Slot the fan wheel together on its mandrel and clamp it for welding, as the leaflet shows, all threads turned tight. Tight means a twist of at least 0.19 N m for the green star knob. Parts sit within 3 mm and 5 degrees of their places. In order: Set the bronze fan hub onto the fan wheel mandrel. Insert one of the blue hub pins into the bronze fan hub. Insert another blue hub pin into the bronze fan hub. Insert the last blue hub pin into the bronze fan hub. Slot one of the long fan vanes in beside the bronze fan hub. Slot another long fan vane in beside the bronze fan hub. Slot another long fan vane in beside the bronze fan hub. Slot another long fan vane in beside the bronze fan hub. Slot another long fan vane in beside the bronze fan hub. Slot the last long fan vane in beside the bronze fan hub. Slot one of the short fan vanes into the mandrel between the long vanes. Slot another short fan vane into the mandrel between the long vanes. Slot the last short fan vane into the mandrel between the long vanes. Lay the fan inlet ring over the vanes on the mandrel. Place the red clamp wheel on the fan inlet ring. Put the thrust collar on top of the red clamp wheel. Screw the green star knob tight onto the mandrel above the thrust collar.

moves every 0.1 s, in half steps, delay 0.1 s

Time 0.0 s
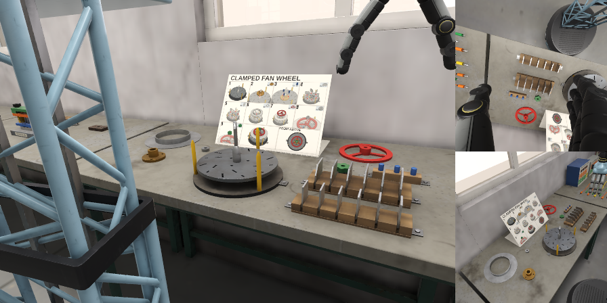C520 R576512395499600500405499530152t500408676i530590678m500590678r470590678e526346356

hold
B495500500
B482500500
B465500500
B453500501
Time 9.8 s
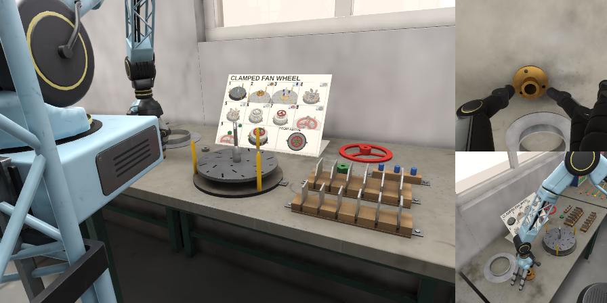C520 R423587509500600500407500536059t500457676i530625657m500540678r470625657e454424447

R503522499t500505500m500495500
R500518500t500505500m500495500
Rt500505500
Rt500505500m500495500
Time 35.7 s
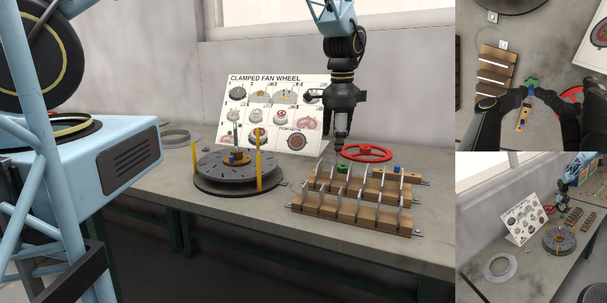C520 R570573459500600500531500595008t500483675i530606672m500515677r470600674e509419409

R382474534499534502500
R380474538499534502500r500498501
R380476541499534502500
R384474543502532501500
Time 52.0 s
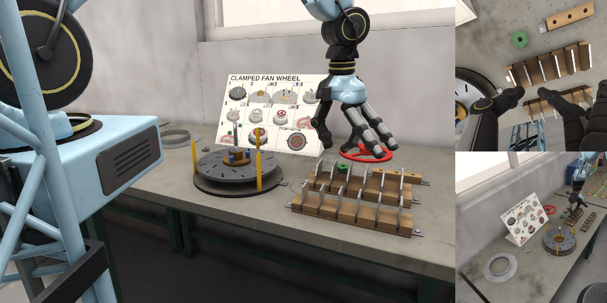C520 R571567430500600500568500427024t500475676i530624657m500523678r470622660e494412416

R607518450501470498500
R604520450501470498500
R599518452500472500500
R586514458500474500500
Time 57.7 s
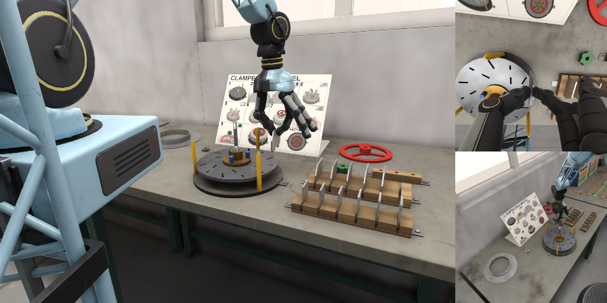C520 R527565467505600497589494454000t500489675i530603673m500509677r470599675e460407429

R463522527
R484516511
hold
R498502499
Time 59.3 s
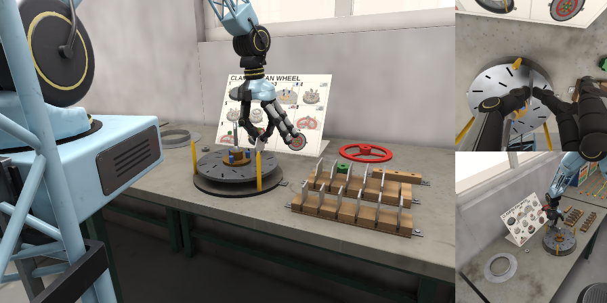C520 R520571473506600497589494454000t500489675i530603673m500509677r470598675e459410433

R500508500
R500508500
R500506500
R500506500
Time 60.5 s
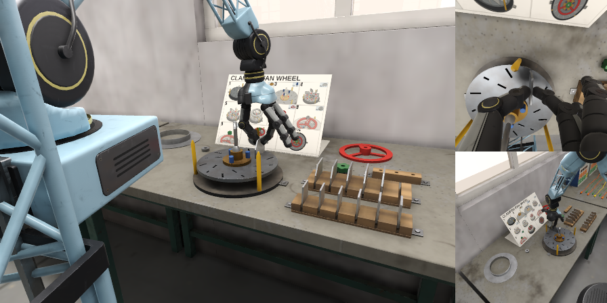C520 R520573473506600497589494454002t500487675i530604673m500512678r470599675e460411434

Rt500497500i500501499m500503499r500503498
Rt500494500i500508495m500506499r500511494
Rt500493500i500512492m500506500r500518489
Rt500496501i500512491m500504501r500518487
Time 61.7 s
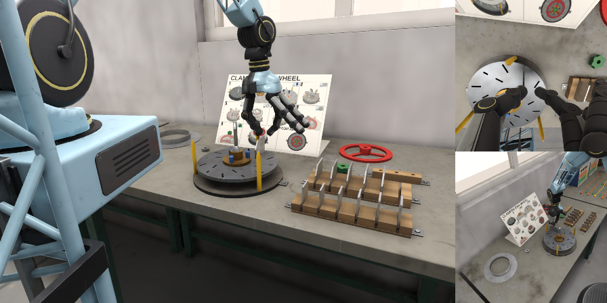C520 R527564468505600497589494454013t500480676i530622659m500517678r470621661e461406428

R593496434502502504500r500505496
R597510432502502504500r500502498
R595518431502502504500
R594520433501504503500i500503497r500501499
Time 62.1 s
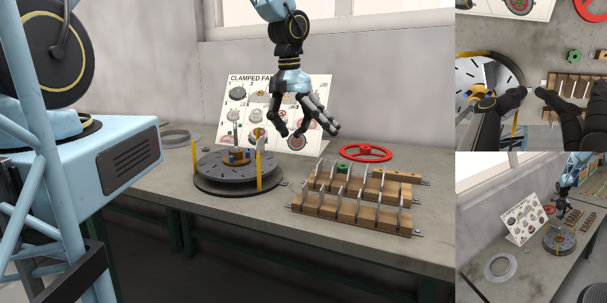C520 R546565455502600499588497453013t500481676i530620661m500517678r470623659e476407422

R595516433501502503500i500503497r500503497
R596516434501502503500i500503497
R596514434i500503497r500503497
R595516431502502501500i500503497
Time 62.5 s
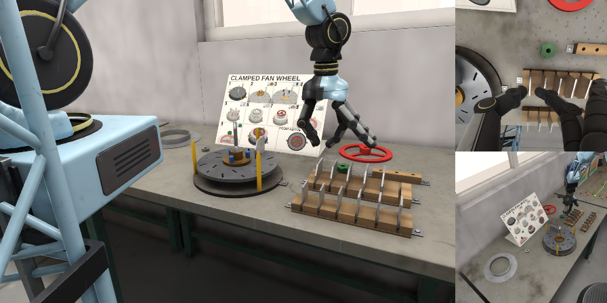C520 R566568441500600499588499452013t500481676i530618663m500517678r470623659e492412418

R594518433i500503497
R594522432
R589522437
R574522446
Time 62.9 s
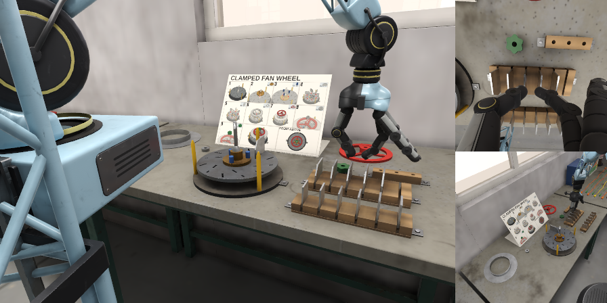C520 R584572427499600500587500451013t500481676i530616665m500517678r470622659e506419412

R558520458
R533526476i500506495
R516530489
R504532498
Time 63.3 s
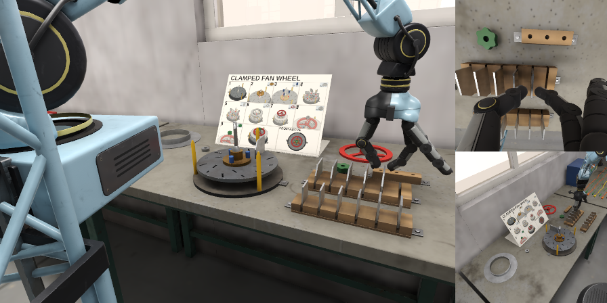C520 R593578421499600500587500451013t500481676i530617663m500517678r470622659e514425409

R502526501i500505496
R500516500i500505496
Ri500505496
Ri500504496
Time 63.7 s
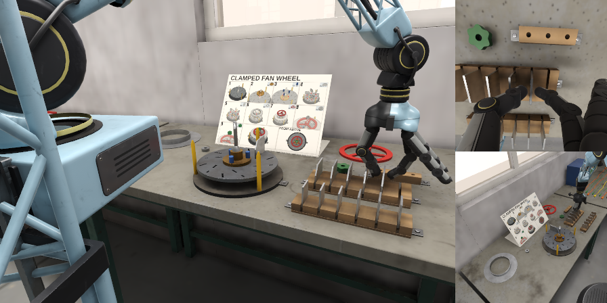C520 R593581421500600500587500451013t500481676i530622660m500517678r470622659e515427410

Ri500503497
hold
hold
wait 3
R498498496t500504500m500496500r500502498
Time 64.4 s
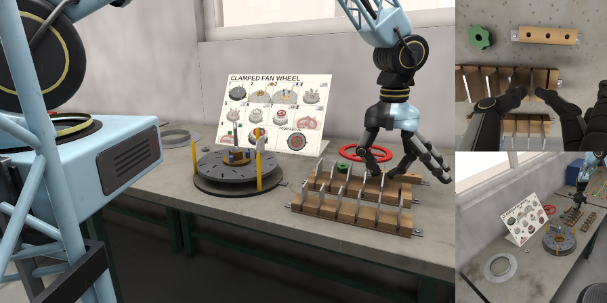C520 R593581421500600500587500451013t500481676i530624657m500517678r470622659e515427410

R495498492t500506500m500495500
Rm500494500
R498500496t500506500m500494500r500503497
Rt500506500m500494500
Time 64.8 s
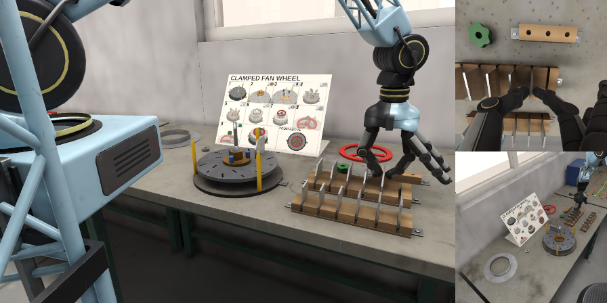C520 R592581420500600500587500451003t500486676i530624657m500512678r470621660e515426409

Rt500501499m500498499
Rt500507496i500497503m500487494r500502498
Rt500514492i500493506m500476487r500498501
Rt500520489m500469482r500495504
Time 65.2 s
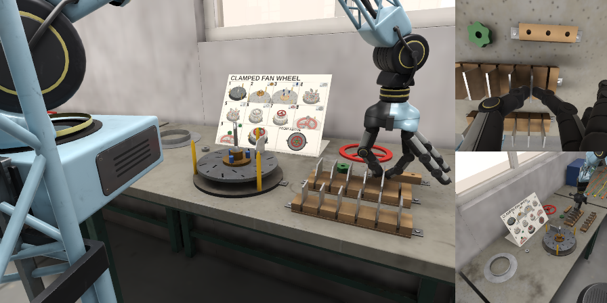C520 R592581420500600500587500451000t500488675i530623659m500510678r470619662e515426409

Rt500519490i500492506r500493505
Rt500519491i500492506r500495504
R500496500i500492506r500497502
R500486500i500492505r500499500
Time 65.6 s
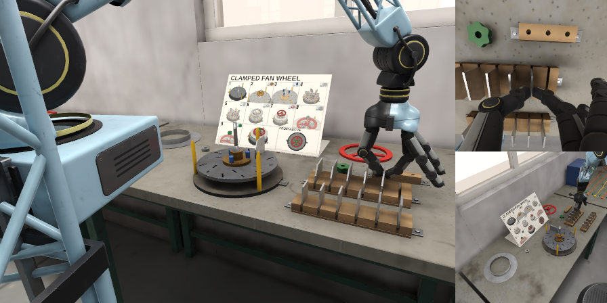C520 R592581420500600500587500451000t500489675i530613666m500509677r470609670e515426409

R499470502i500492505
R493444503i500492505r500501499
R483422509i500492505r500503498
R460408525500494500500i500492504
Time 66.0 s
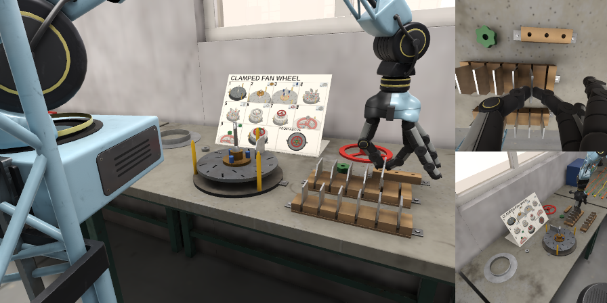C520 R591571421500600500587500451000t500489675i530604672m500509677r470603673e510420408

R433408542500486500500
R412424557500474500500
R397446567499460502500i500496502
R391468573497446501500
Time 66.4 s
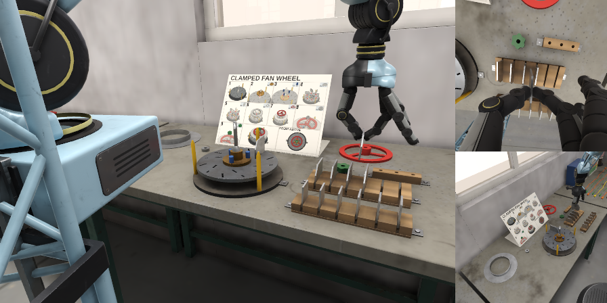C520 R575555431501600500594499467000t500489675i530598675m500509677r470604673e494406407

R388482575498436499500
R384488573498432499500
R384492570500432500500
R385492571500432500500
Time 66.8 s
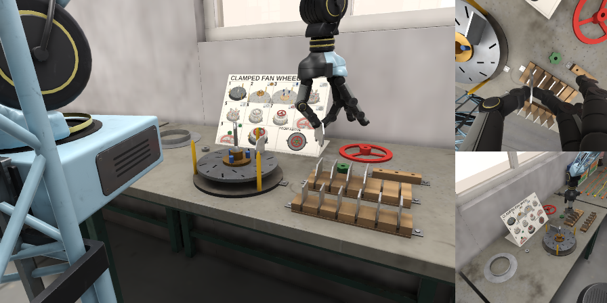C520 R552553446502600500599498513000t500489675i530595677m500509677r470604673e481399406

R385490571501434498500
R384486573501436498500
R384484573500438500500
R387486572502436501500
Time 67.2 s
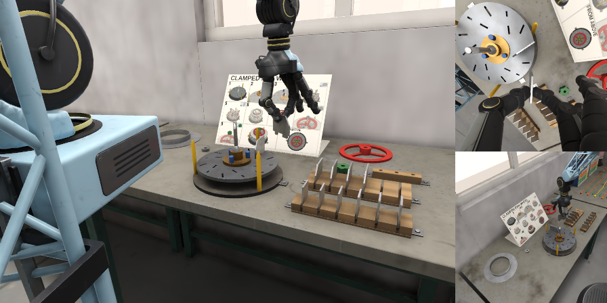C520 R528550461503600502583496556000t500489675i530595677m500509677r470604673e471394406

R386490570502434501500
R381500559503428499500
R376514547503422499500
R378534525503422499500
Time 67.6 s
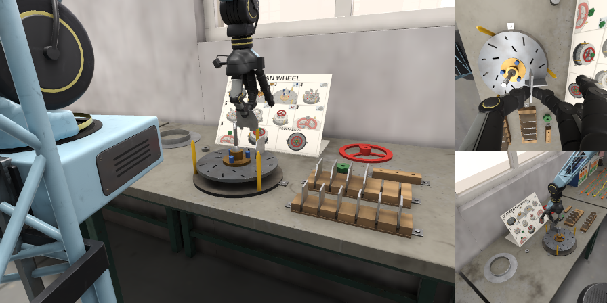C520 R504550474502600504544495590000t500489675i530595677m500509677r470604673e465392406

R384550503502424501500
R400566485502436501500
R421572476502452501500
R453564481502474501500
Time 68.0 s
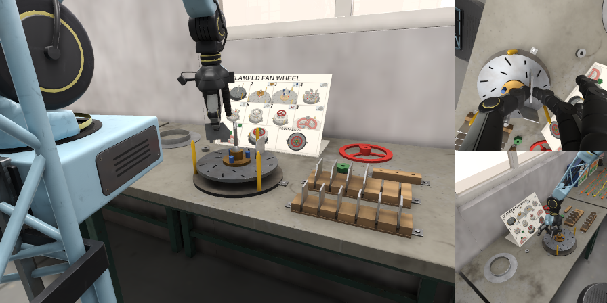C520 R483562472500600506500494600000t500489675i530595677m500509677r470604673e464394410

R478546489501488503500
R496522495
R501508498
hold
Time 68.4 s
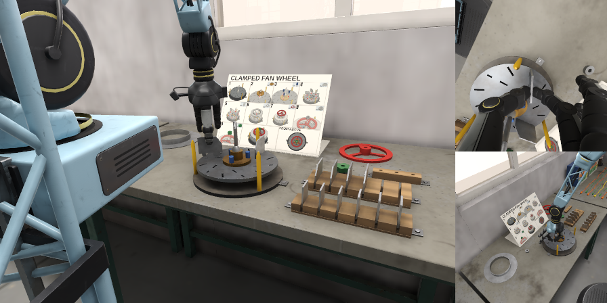C520 R480569471499600506494494600000t500489675i530595677m500509677r470604673e467397414

hold
R504500500
R507502500500502500500
R507504500
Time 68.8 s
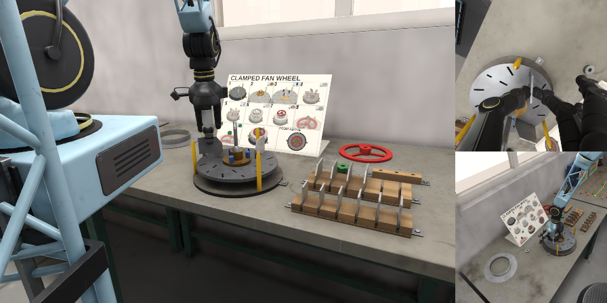C520 R481569471499600506495494600000t500489675i530595677m500509677r470604673e467398414

R504504500
hold
R500504500
R500506500
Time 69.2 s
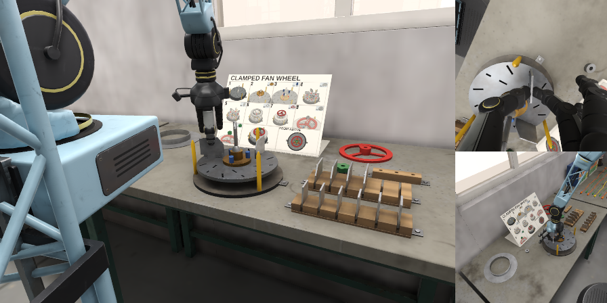C520 R481570471499600506495494600000t500489675i530595677m500509677r470604673e468398414

R500506500
R500506500
R500508500
R500510500
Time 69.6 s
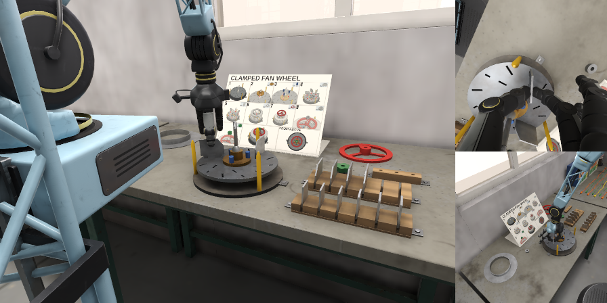C520 R481571471499600506495494600000t500489675i530595677m500509677r470604673e468399416

R500508500
R500506500
R500504500
hold
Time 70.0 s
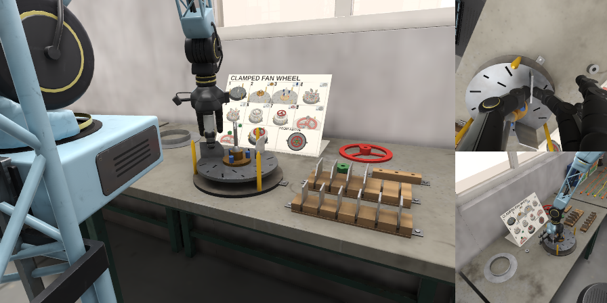C520 R481573471499600506495494600000t500489675i530595677m500509677r470604673e468400417

hold
Rt500514494m500477488r500503498
Rt500505498m500492497r500501499
Rt500499500m500500501r500501500
Rm500501500
Rt500499500r500502499
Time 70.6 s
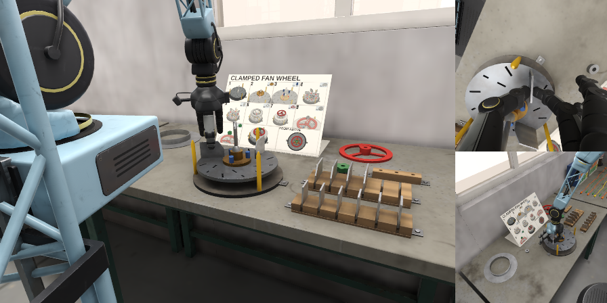C520 R481572471499600506495494600001t500487675i530595677m500511679r470603673e468400417

Rt500499500m500500499
Rt500497500i500502499m500502499r500501500
Rt500494500i500511494m500505499r500507495
Rt500493500i500517491m500506500r500509494
Rt500496500i500517490m500504500r500515489
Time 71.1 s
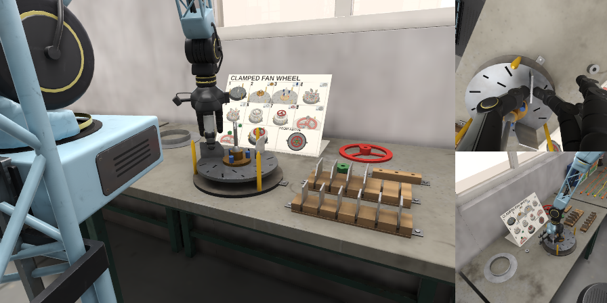C520 R481573471499600506495494600007t500484675i530600674m500514677r470606672e468400417

R501498498i500516489m500502501r500512491
R501486498i500512491r500507495
R502470501i500511491r500505496
R510450511500492500500i500507494r500505496
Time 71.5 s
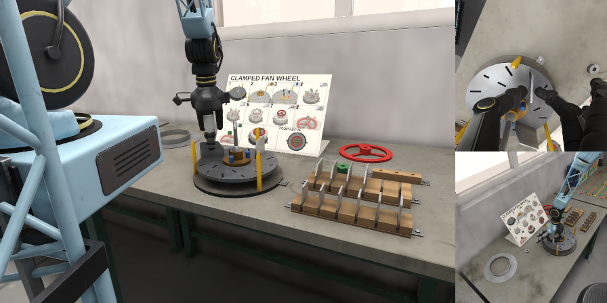C520 R482571471499600506495494600014t500481675i530619662m500518678r470617664e468398415

R524440522498484499500i500504496r500506495
R551434535498468499500r500505495
R573436541498456499500r500504496
R592452522498454499500r500503497
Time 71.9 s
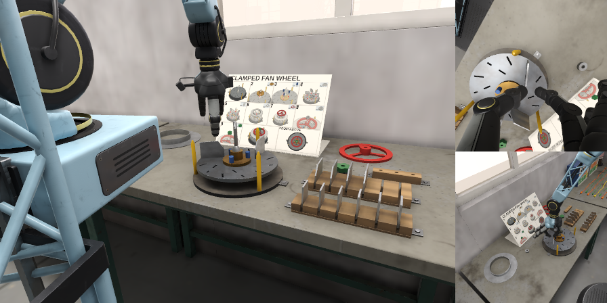C520 R488559476499600505479495598014t500481675i530624657m500518678r470622660e471395407

R597474493497458498500i500501500r500503497
R601500460497464498500
R606518440498470499500
R609528427498474499500r500503497
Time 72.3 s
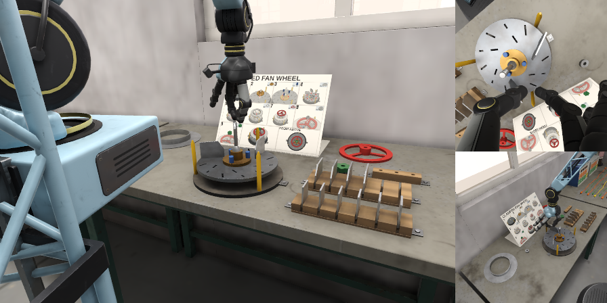C520 R508555473498600503452497588014t500481675i530625656m500518678r470620661e484397401

R611528424498476499500
R607528426499476497500r500503497
R607528426499474497500r500503497
R607530426499470497500r500503497
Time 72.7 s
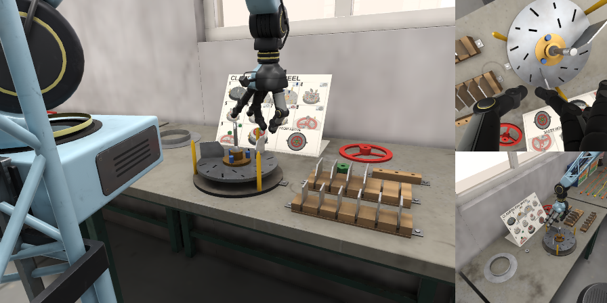C520 R531560458498600502437497578014t500481675i530625657m500518678r470618662e497401393

R606536428497464498500r500507494
R598546433498460496500
R586554442499460497500r500507494
R559558460499470497500
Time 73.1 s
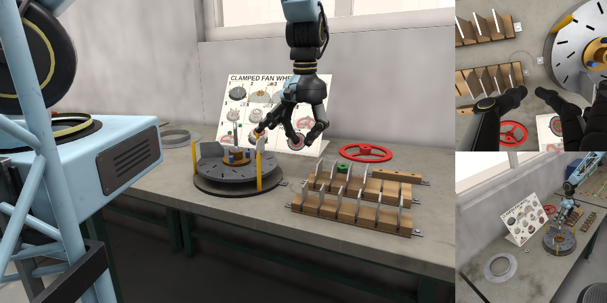C520 R551569444499600501419499558014t500481675i530625657m500518678r470623659e512409385

R531558479499482497500
R509548496
R502534501
R498518499
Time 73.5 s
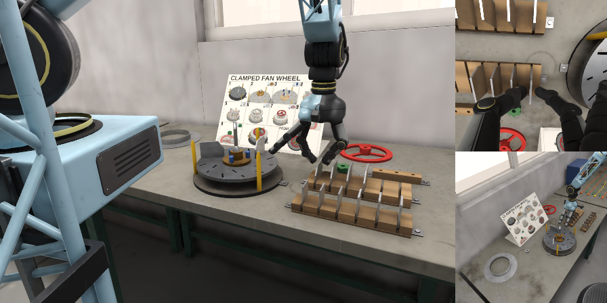C520 R558580440500600500412499548013t500481675i530625657m500517678r470625657e519416386

hold
hold
hold
Rm500498500
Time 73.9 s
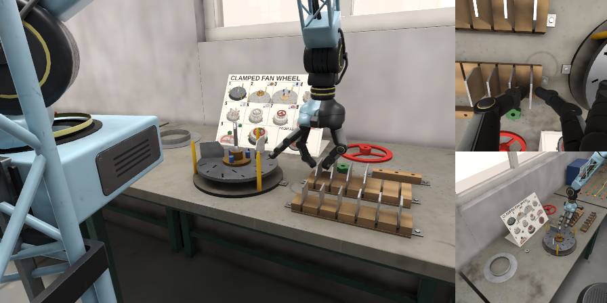C520 R557581440500600500413500549013t500481675i530625657m500517678r470625657e519416387

Rt500504501m500495500
Rm500495500
Rm500495500
Rt500505500m500494500
Rt500506500m500495500
